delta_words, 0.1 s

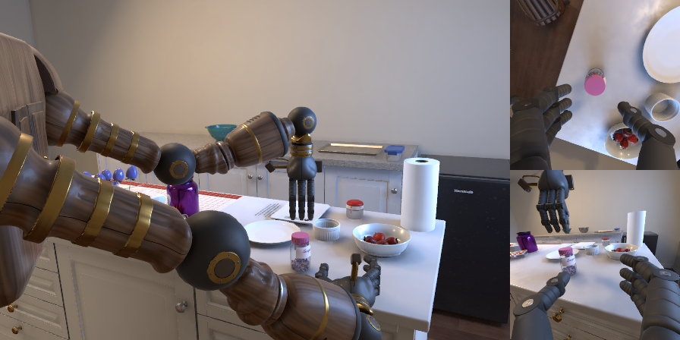R 191 440 836, 13 -1 99, 99 0 -13, 75, tips 0 -48 145, 23 45 147, 0 46 147, -23 46 147. L 114 364 1040, -1 100 -3, 11 3 99, 69, tips 0 44 145, 23 -43 146, 0 -43 147, -23 -43 147. Camera 540, -1 24 97, 100 3 0

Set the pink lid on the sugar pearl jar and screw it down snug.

R left 1 tipaway 0 open 1t500499500i500500500m500500500r500501500 L left 2 up 1 open 1t500500500i500499500m500500499r500500500
